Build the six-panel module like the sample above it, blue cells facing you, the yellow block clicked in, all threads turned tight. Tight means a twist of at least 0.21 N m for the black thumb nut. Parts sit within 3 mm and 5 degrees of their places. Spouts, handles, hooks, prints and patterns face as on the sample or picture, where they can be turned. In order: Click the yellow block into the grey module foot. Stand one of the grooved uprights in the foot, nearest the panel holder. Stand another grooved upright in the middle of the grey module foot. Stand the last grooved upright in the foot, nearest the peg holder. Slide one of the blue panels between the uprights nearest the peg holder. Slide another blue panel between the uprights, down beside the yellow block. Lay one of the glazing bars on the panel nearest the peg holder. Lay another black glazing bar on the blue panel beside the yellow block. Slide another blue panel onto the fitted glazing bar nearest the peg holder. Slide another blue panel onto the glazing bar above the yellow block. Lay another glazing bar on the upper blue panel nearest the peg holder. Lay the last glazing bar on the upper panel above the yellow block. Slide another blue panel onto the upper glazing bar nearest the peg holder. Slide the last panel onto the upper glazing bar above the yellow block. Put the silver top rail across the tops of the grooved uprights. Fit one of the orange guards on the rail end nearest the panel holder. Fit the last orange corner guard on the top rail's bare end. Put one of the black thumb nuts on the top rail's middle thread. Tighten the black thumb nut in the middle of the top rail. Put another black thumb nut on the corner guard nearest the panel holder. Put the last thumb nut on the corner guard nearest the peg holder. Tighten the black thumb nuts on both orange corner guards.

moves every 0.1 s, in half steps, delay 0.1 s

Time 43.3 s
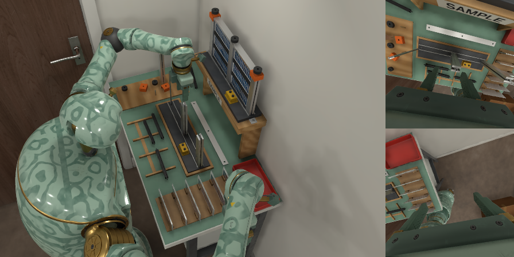C552 R531750359501600500532499405110e505700291 L491757496499600500536501407052e428717524

L466504596
L464506600
L464506601
L464506601
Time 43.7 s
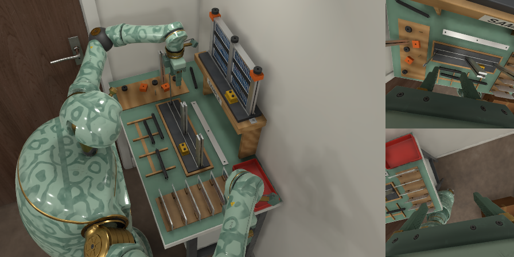C552 R531750359501600500532499405110e505700291 L483758519499600500536500407052e413720527

L464508600
L464508600
L465508599
L466506601
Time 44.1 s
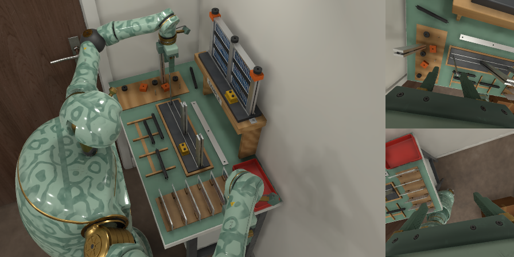C552 R531750359501600500532499405110e505700291 L475760540498600500536500407052e407722527

L466506601
L466506601
L466510596
L472516583
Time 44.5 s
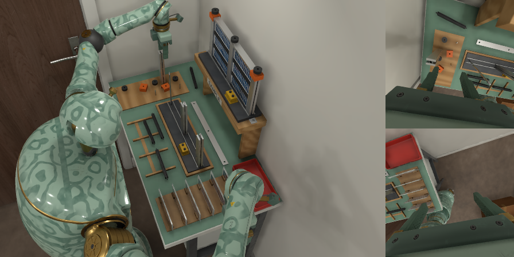C552 R531750359501600500532499405110e505700291 L467762561498600499536500407052e407722527

L481516559504500500500
L491508528
hold
hold
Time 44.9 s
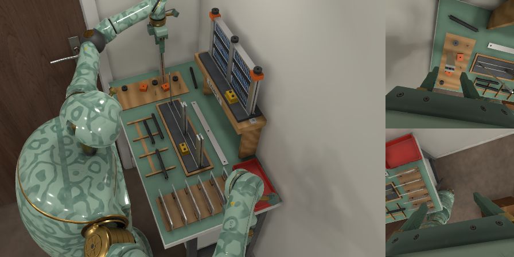C552 R531750359501600500532499405110e505700291 L465764569498600501536501407052e408722527

hold
L500500500
L500500500
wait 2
L500510500
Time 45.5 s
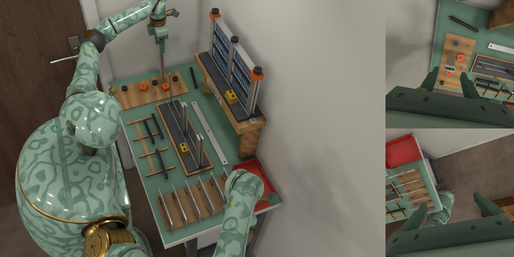C552 R531750359501600500532499405110e505700291 L465764569498600501536502407052e408722527

L500524500
L500538500
L500544500
L499544498
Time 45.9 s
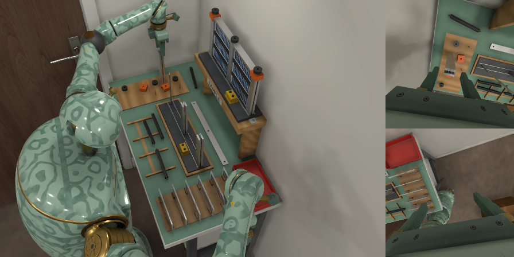C552 R531750359501600500532499405110e505700291 L465771569498600501536502407052e407724527

L497538499
L498528501
L500516500
L500506500
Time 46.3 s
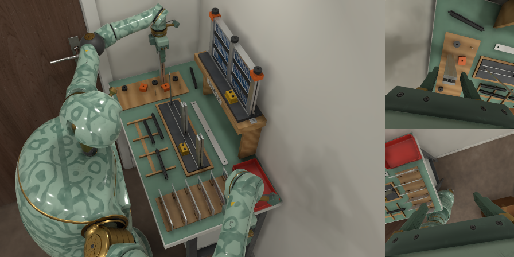C552 R531750359501600500532499405110e505700291 L465778569498600501536502407052e406726528

hold
hold
L499500498498500501467
hold
hold
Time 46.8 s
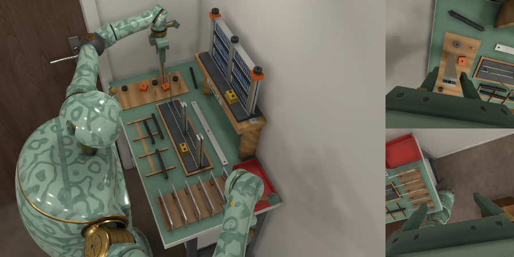C552 R531750359501600500532499405110e505700291 L465778569497600501536502407038e406726528

hold
L498488501
L498470501500500500492
L499442498e502478499
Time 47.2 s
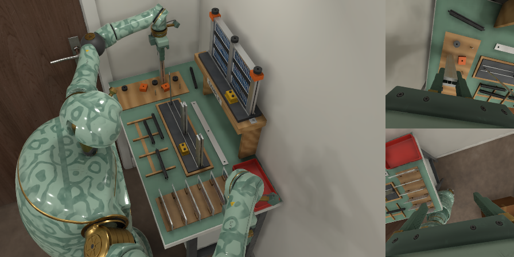C552 R531750359501600500532499405110e505700291 L465775569497600500536501407026e407726528

L498414496e508470499
Re500500500 L502402490e510464498
L505406478
L511410462500500500500
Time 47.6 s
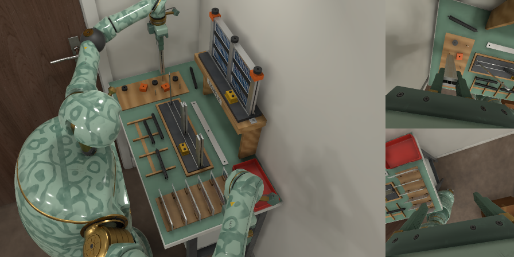C552 R531750359501600500532499405110e505700291 L465757567498600500537501407026e408719527

L515416445
L517420435
L519424430e504454489
L522426427e505450487
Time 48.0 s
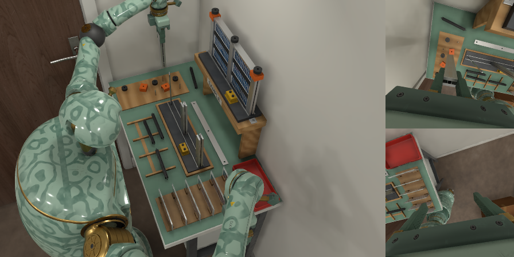C552 R531750359501600500532499405110e505700291 L469740554498600501536501407026e409711525

L520424427e509452485
L520424427e514450483
L520426427
L521432429
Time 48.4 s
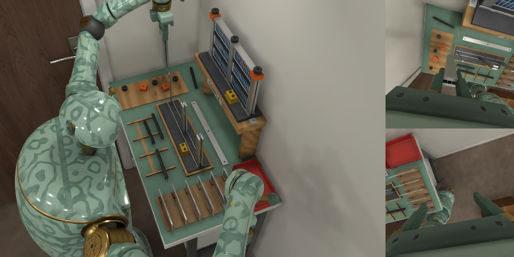C552 R531750359501600500532499405110e505700291 L474725539498600500537501407026e412701522

L519442435
L512474453
L506518475
L499536494
